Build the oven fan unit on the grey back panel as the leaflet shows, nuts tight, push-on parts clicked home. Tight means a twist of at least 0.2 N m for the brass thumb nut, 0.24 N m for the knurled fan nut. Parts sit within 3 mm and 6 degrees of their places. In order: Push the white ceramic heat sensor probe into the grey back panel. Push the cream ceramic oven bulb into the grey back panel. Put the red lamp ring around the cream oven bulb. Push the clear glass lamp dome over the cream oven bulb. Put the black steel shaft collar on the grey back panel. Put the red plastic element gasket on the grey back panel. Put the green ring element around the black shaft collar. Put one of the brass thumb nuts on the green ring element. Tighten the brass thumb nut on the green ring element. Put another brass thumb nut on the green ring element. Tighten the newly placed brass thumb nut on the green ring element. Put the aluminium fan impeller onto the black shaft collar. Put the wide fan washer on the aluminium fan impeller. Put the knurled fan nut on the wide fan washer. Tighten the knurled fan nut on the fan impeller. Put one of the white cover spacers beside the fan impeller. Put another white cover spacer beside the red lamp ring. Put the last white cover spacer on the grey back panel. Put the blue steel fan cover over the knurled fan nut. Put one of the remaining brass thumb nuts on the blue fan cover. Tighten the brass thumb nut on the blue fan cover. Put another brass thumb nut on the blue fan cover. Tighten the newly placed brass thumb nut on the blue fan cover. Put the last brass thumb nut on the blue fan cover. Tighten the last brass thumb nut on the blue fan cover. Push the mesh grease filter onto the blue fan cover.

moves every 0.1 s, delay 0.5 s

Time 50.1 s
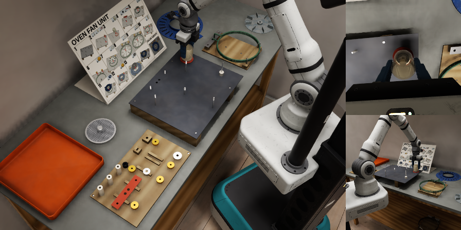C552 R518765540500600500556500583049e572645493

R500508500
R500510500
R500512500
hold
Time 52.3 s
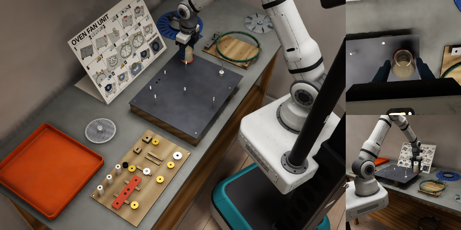C552 R518766539500600500556500583060e571646493

R486489447499507500500
R485495444500509500500
R485501444500510500500
R484503444500510500500
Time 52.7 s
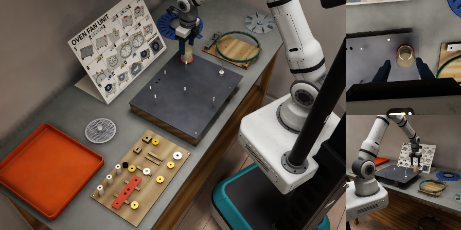C552 R517754533500600500557500582059e576640486

R485506444499510500500
R484507444499510500500
R484509445499510500500
R482510445500509500500
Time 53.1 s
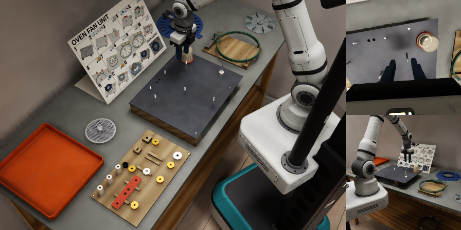C552 R511751515500600501564500577032e576636476

R482511446500509500500
R482511446499510500500
R481511446499510501500
R480512446499510501500
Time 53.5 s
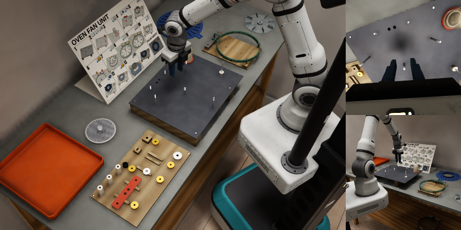C552 R504753492500600500574500567032e572636467

R479513447500510500500
R478514448499510500500
R477514449499510500500
R476514449499510501500
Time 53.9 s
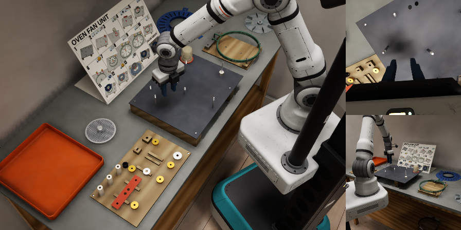C552 R497757471501600500583499556032e566639459

R474515450500510500500
R472515451500509500500
R469515453500509500500
R467514456499510501500
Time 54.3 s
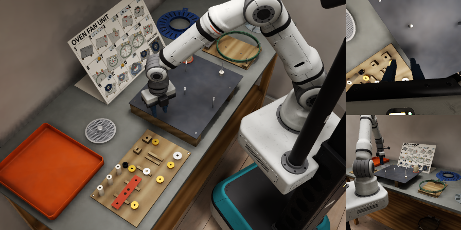C552 R487764447501600500590499543032e557644450

R466513463499509501500
R467511472499507501500
R472507482500505501500
R479504490
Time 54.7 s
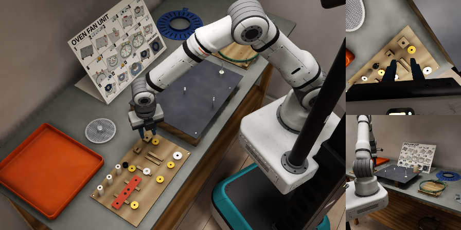C552 R477769430501600501595499532032e547654440

R488502496
hold
hold
hold
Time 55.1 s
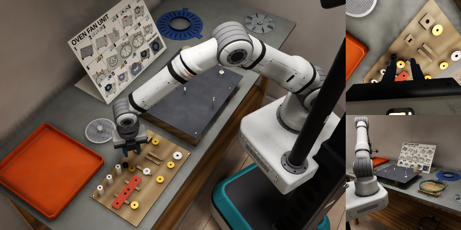C552 R463774417500600500598500520032e539665434

R500507500500500500494
R500515500
R501523500
R501526501
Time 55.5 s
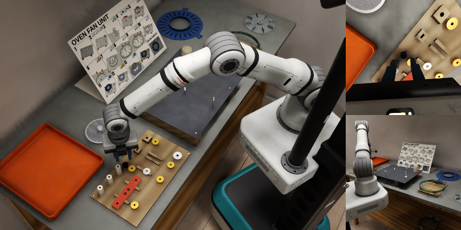C552 R459775415500600500598500519032e537668433

R501523501
R500518501
R500509500
hold
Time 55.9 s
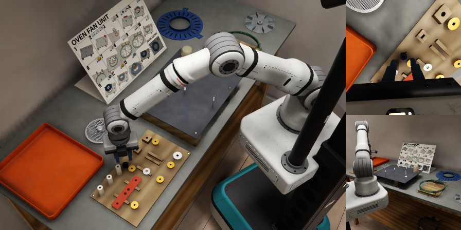C552 R459778415500600500598500519026e535671433

hold
R500499500500500500474
hold
hold
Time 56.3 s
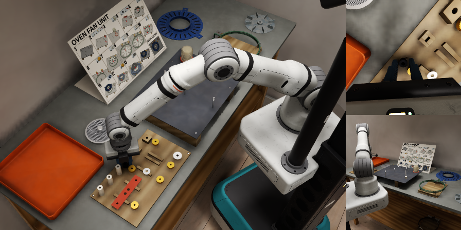C552 R459787415500600500598500519026e533674433

hold
hold
hold
R499490500
